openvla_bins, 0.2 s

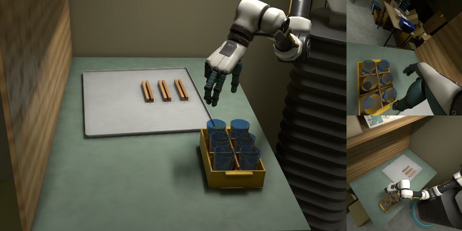R 132 -56 1241, -8 85 52, -65 35 -67, 85, tips 15 -3 125, 23 96 125, 7 97 126, -10 40 66, -22 40 59. Base. Camera 756, 4 -87 -50

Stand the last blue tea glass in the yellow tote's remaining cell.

done
